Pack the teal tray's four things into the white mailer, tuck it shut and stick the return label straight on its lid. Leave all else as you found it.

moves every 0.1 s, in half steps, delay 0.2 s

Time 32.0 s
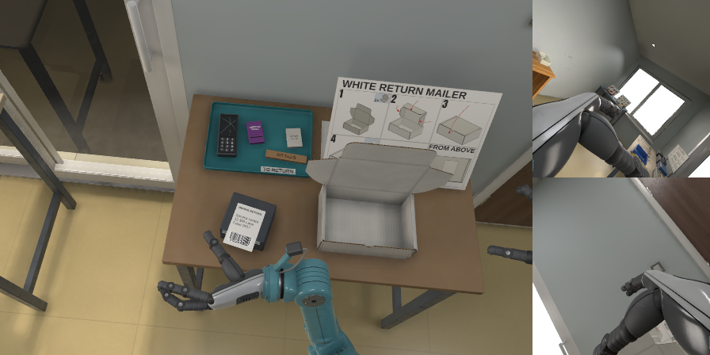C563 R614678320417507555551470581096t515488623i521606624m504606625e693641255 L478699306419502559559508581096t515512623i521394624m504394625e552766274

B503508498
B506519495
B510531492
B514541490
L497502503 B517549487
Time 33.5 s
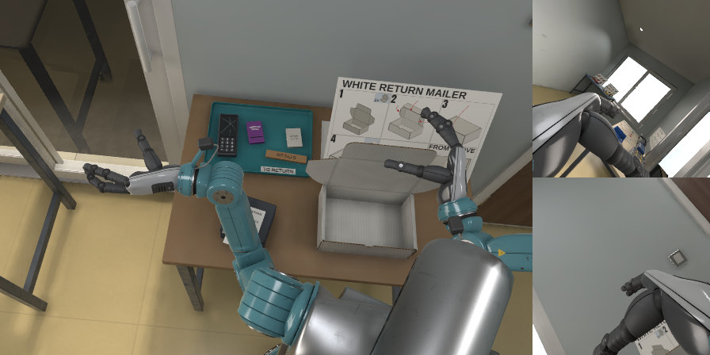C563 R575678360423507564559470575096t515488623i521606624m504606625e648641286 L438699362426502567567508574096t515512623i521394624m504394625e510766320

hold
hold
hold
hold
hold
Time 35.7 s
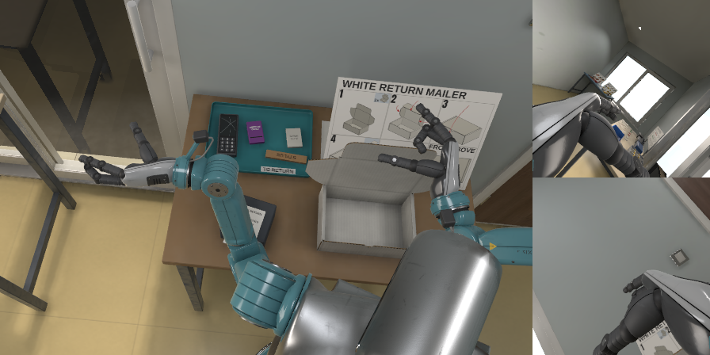C563 R574677362424507564560470574072t515488623i515605624m506544575e645641288 L437699364426502568568508573096t515512623i520394624m504407624e507766323

Li498500500m502515467
hold
hold
hold
hold
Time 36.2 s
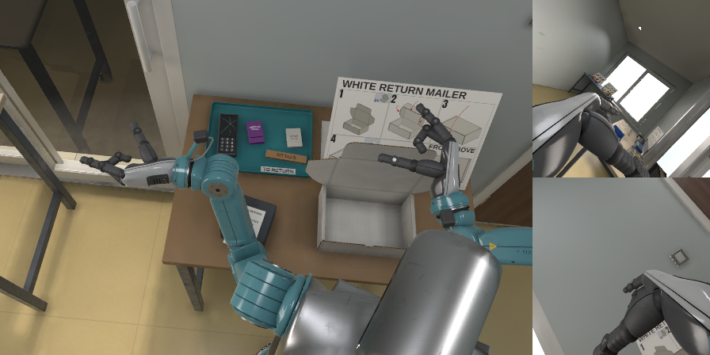C563 R574677362424507564560470574072t515488623i515605624m506544575e645641288 L437699364426502568568508573072t515512623i516395624m506456575e507766323

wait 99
L475500489e459502484
L445500478e434502475
L422500470e435500477
L414500464
L411498461
L408500461
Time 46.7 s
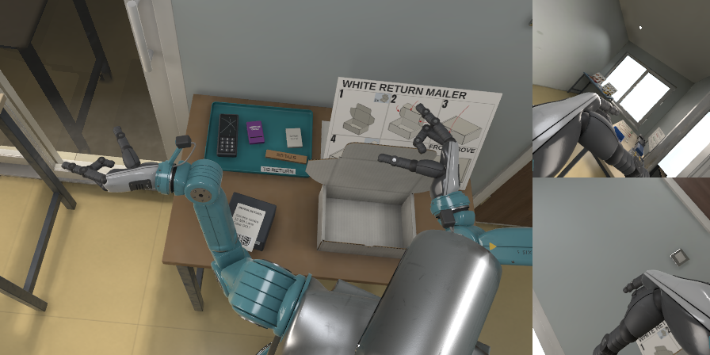C563 R574677362424507564560470574072t515488623i515605624m506544575e645641288 L429699361426502568568508573072t515512623i516395624m506456575e496766319

L407500460
L408500461
L408500461
L408500461
L408500461
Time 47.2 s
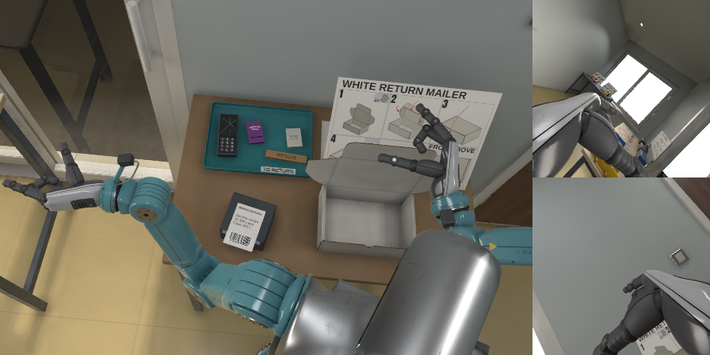C563 R574677362424507564560470574072t515488623i515605624m506544575e645641288 L402699350427502568568508573072t515512623i516394624m506456575e482764313

L410502463
L424502468
L442500476
L466500486
hold
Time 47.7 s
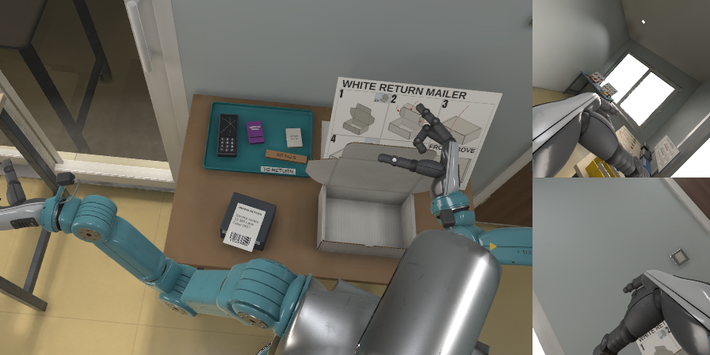C563 R574677362424507564560470574072t515488623i515605624m506544575e645641288 L379699340427502568568508573072t515512623i516394624m506456575e470759307

hold
hold
hold
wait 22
L477500525
L456500552
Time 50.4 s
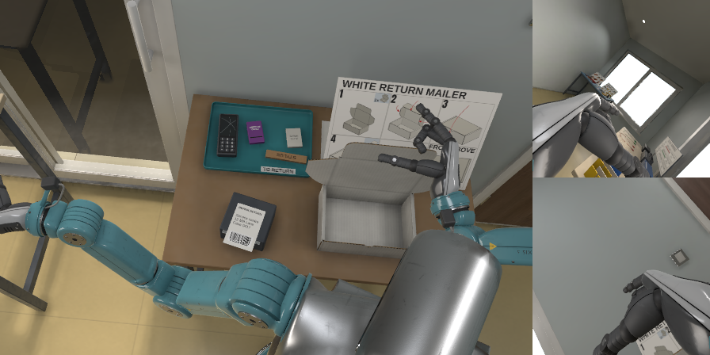C563 R574677362424507564560470574072t515488623i515605624m506544575e645641288 L374699339426502568568508573072t515512623i516394624m506456575e468758306

L439500572
L434500579
L440500573
L453500558
L473500532
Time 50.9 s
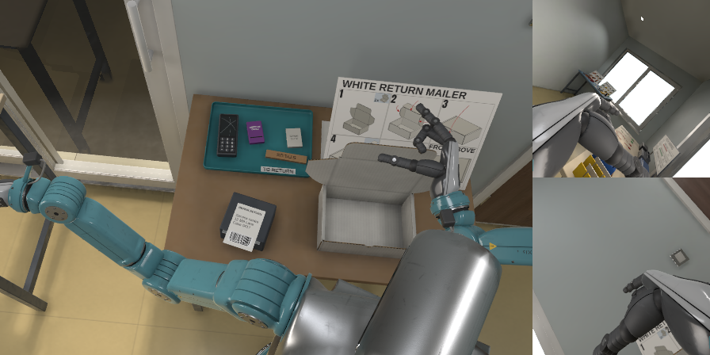C563 R574677362424507564560470574072t515488623i515605624m506544575e645641288 L364699350426502568568508573072t515512623i516394624m506456575e462750314

hold
hold
hold
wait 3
L503496503501500504500
L507492507501498510500
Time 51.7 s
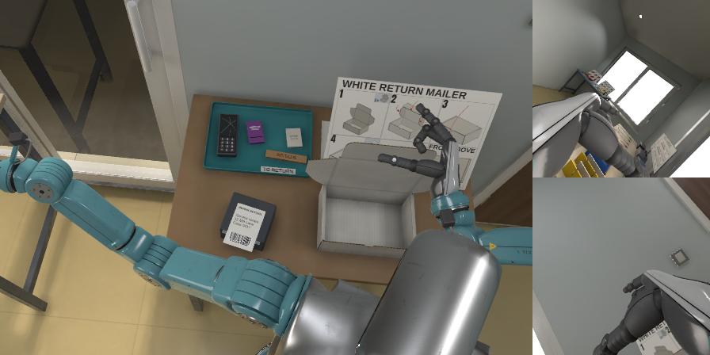C563 R574677362424507564560470574072t515488623i515605624m506544575e645641288 L356699360426502568568508573072t515512623i516394624m506456575e459745319

L513488510501498513500
L518482516503500517500
L525478520504502521500e511510500
L534476529503504525500e511512497
L542474537501508530500e514514500
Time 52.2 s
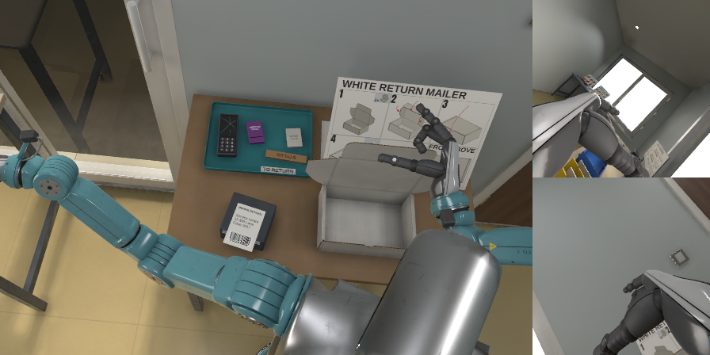C563 R574677362424507564560470574072t515488623i515605624m506544575e645641288 L359695363426493567566514574072t515512623i516394624m506456575e461746320

L552474550501512533500e517516503
L566476561500518534500e518516502
L580480573498524535500e523518500
L594488587496532535500e524520502
L608500598493538532500e527520502
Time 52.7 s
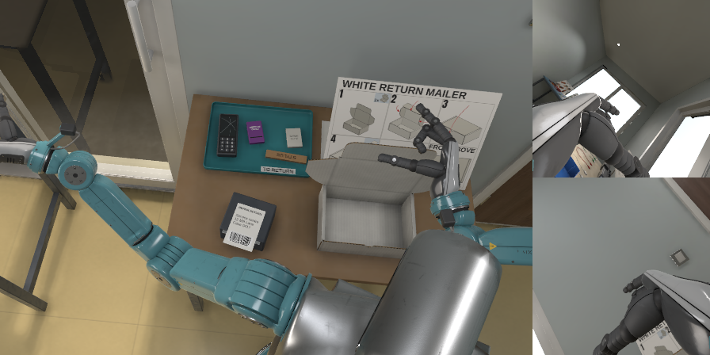C563 R574677362424507564560470574072t515488623i515605624m506544575e645641288 L374687376439473575567533567072t515512623i516394624m506456575e465750320

L621514605487544530500e528520500
L632528611483550525500e531520500
L641548614477554520500e531522500
L646568611470556513500e533522499
L651586604463556505500e533520496
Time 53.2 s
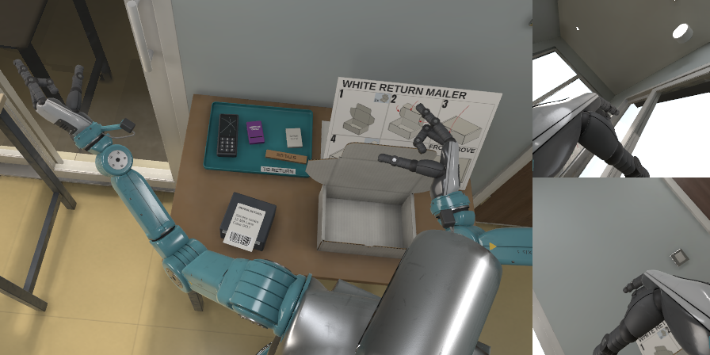C563 R574677362424507564560470574072t515488623i515605624m506544575e645641288 L407691405481471594575557533072t515512623i516394624m506456575e472755321

L652600594458552500500e531518495
L645614582452546494500e531518495
L637624567448538490500e533518496
L625626553446528485500e535516496
L613626538445518481500e535514496
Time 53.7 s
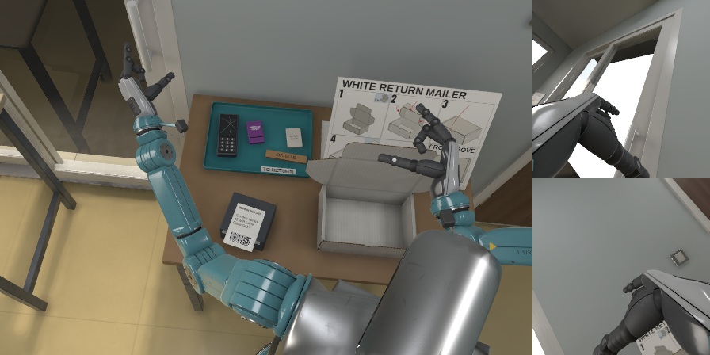C563 R574677362424507564560470574072t515488623i515605624m506544575e645641288 L445715429523502597577560480072t515512623i516394624m506456575e482761321

L597622522446508480500e535512496
L582614509449498483500e535512496
L569600499453490484500e534512497
L557586492459482484500e534510497
L544572485465476487500e534508497
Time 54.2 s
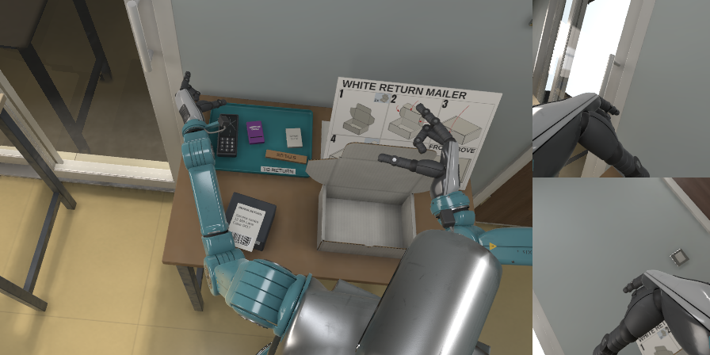C563 R574677362424507564560470574072t515488623i515605624m506544575e645641288 L476752437539544581581525447072t515512623i516394624m506456575e493765320

L534558480470472490500e533506499
L526544478479468493500e531506497
L519532476484468496500e528504497
L514522475487468496500e525504497
L511512475493468496500e524502499
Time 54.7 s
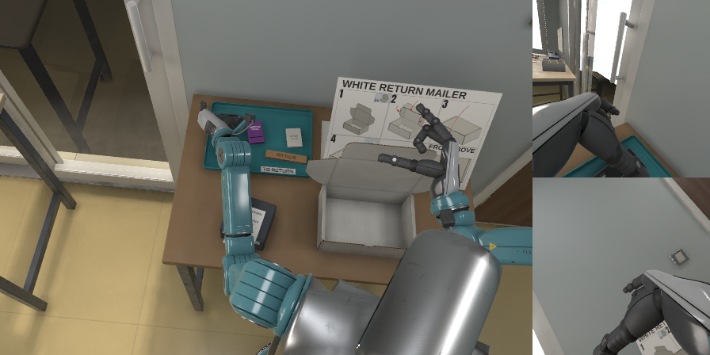C563 R574677362424507564560470574072t515488623i515605624m506544575e645641288 L486769432525561575594503466072t515512623i516394624m506456575e502767319

L509506477499470499500e523502497
L506500480500474500500e518502499
L504498482500480500500e516502499
L503498486500484500500e511500500
L503498489501488501500e508500500
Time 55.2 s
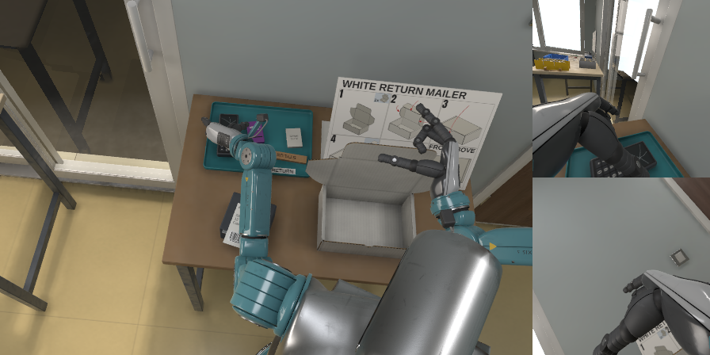C563 R574678362424507564560470574072t515488623i515605624m506544575e645641288 L488771426506564577600500492072t515512623i516394624m506456575e508768318

L503498494501492501500e506500500
hold
L500500500
hold
hold
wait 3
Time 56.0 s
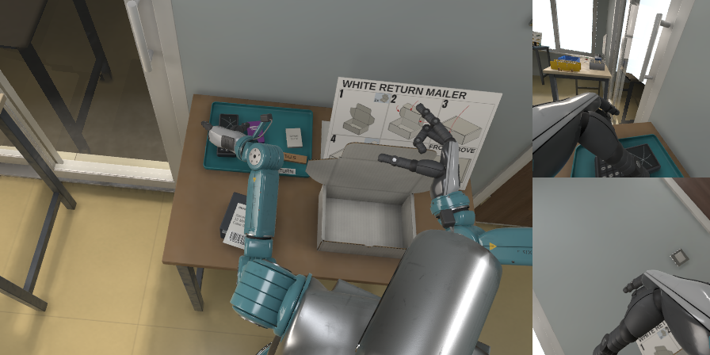C563 R574677362424507564560470574072t515488623i515605624m506544575e645641288 L488771424500563578600500500072t515512623i516394624m506456575e510768318

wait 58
R500498500 L500502500
R499490499e500492497 Le499492496
R499478499e500482497 L500502500e499480493
R500470497e500474494 Le499470490
R500468497e500470494 Le500468489
R500468500e499468496 Le499466490
R500468503e499470496 Le499466490
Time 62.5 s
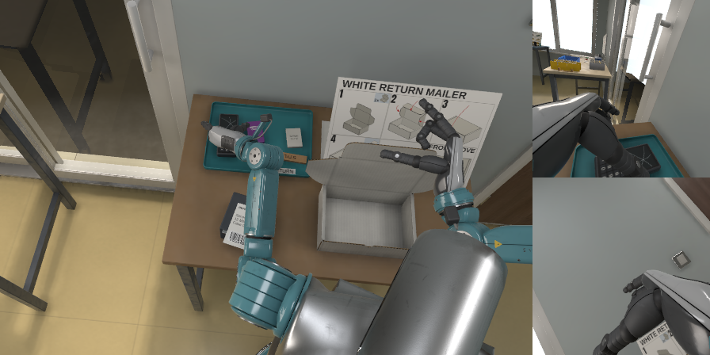C563 R574672361424507564560470574072t515488623i515605624m506544575e645637287 L488771424500563578600500500072t515512623i516394624m506456575e510764317

R501472501e500474497 L500500500e499470493
R501480501e501482499 Le499476496
R501488501e503490500 L500498500
hold
hold
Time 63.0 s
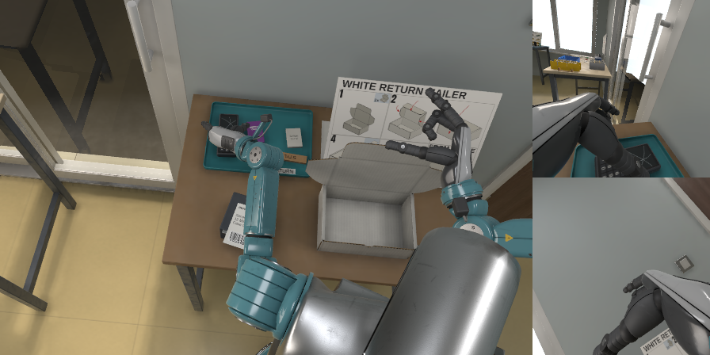C563 R574665361424507564560470574072t515488623i515605624m506544575e645630286 L488771424500563578600500500072t515512623i516394624m506456575e510756315

hold
hold
hold
L500500500
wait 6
L500522500t500498501i500502501e487502498
L501544499500500497500t500492501i500508501e473502496
L500552500t500488501i500511501e469500497
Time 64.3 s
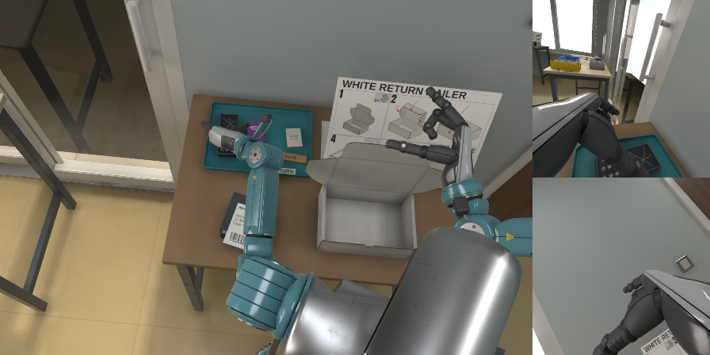C563 R574665362424507564560470574072t515488623i515605624m506544575e645630286 L488771424500563578600500500072t515512623i516394624m506456575e509756315

L500548500t500487501i500507501e472498500
L500530500i499506500e483498500
Lt500503500i500505501m500500499
Lt500495501i500516501m500500497
Lt500501499i500502500m500501500
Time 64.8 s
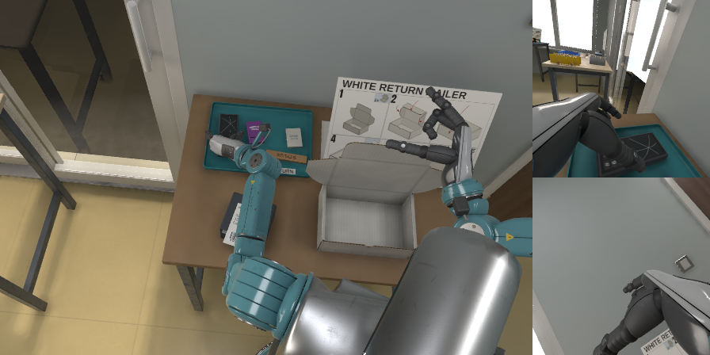C563 R574665362424507564560470574072t515488623i515605624m506544575e645630286 L488782424501563578600499500051t515497626i515406626m506456575e503756314

Lt500497498
Lt500501500i500503500m500500501
Lt500486501i501519499m500500497
Lt500500499i500497499m500499500
Lt500505498m500500501
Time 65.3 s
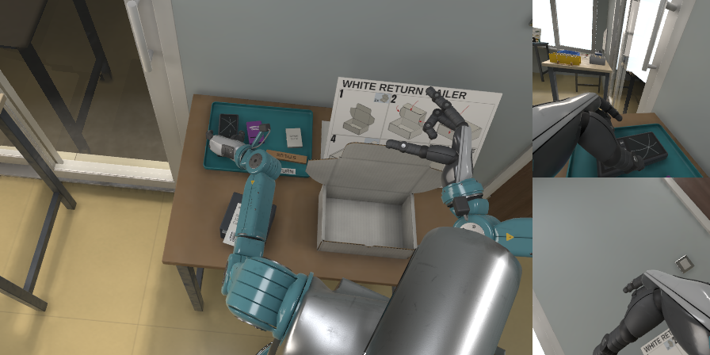C563 R574665362424507564560470574072t515488623i515605624m506544575e645630286 L488782424501563578600499500048t515498625i515412626m506457574e503756314

Lt500508498
Lt500504499
Lt500499499i500499500
Lt500498500
L503512509e494496511
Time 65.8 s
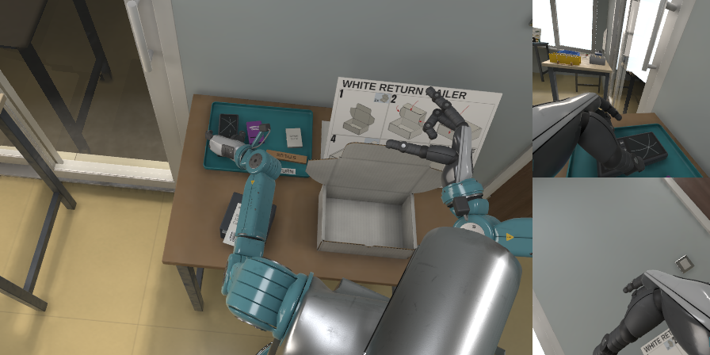C563 R574665362424507564560470574072t515488623i515605624m506544575e645630286 L488782424501563578600499500050t515498624i515410625m506457574e503756314

L503526520500498500500e498490524
L503532523e505490528
L503532517500498500500t500499500i500503500
L501528510500498500500t500495500i500507500
R500500500 L501528501
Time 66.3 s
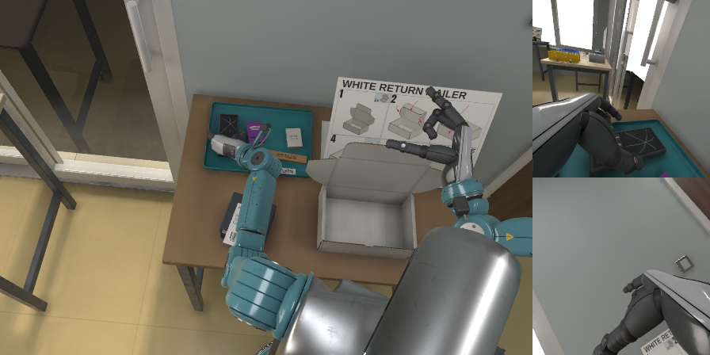C563 R574665362424507564560470574072t515488623i515605624m506544575e645630286 L488787427500563578600499501048t515496624i515410625m506457574e503754318

L500518500t500496500i500506500
L500508500t500496500i500506500
Lt500496500i500506500
Lt500501500i500505500
Lt500499500i500502500
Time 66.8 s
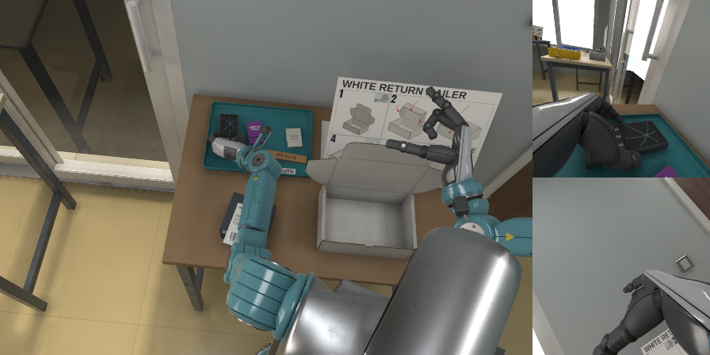C563 R574665362424507564560470574072t515488623i515605624m506544575e645630286 L489792428499563578600499501038t515491624i515420625m506457574e504753320

Lt500491500i501509500m500500498
Lt501482498i502515498m500500497
L500498500t501480498i502517497m500500497
L500486500t501479498i501519497m500500497
L500470500m500500497
L500462500m500500497
L500462500m500500497
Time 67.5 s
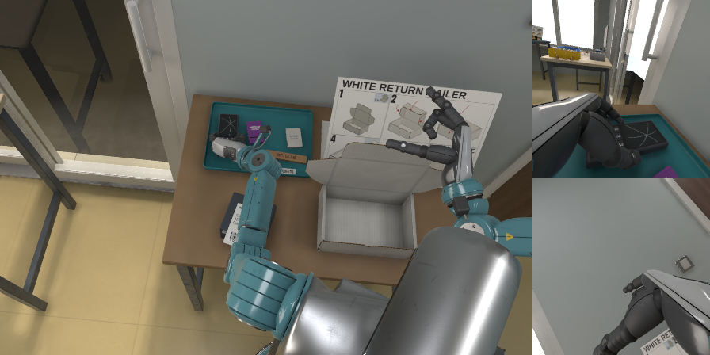C563 R574665362424507564560470574072t515488623i515605624m506544575e645630286 L489791428499563578600499501035t515489624i515422625m506456571e504753320

L500474500
Li503520496m500500497
hold
Lm500500497
hold
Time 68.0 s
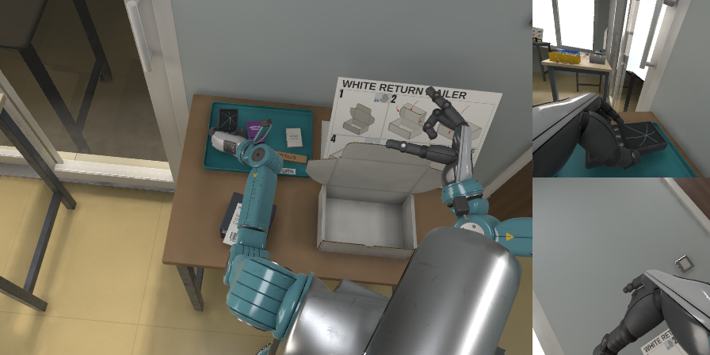C563 R574665362424507564560470574072t515488623i515605624m506544575e645630286 L489784428499563578600499501035t515489625i514422625m506456567e504754319

hold
Lm500499499
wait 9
L516492473500510500500
L534482446500522500500e474522433
L547476425500532500500e461522412
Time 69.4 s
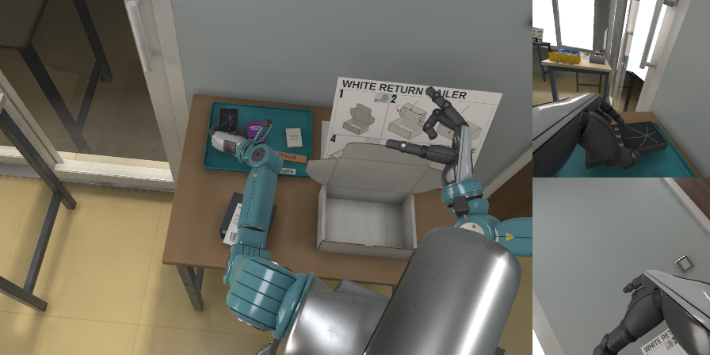C563 R574665362424507564560470574072t515488623i515605624m506544575e645630286 L489784428500563578600499501035t515489625i515422625m506455563e504754319

L553472417500536500500e457516405
L556470411500538500500t503480497e454506405
L556468411500538500500e450498412
L554466413500540500500e447490418
L553468411500538500500e445482422
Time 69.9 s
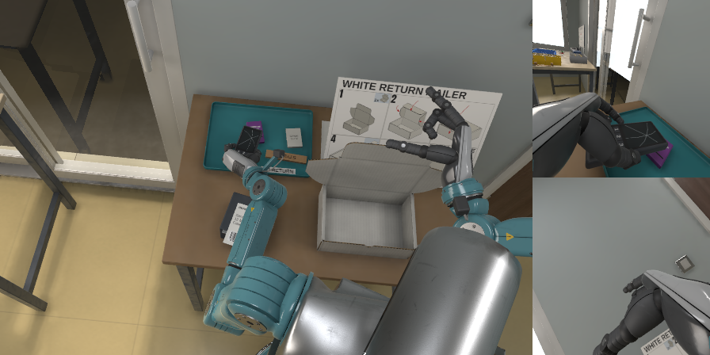C563 R574665362424507564560470574072t515488623i515605624m506544575e645630286 L503777407523563574596499471035t515489625i515422625m506455563e495758297

L552472410500538500500e444474426
L553478408500538500500e443468430
L554484407500540500500
L557490410500540500500
L564492417500540500500
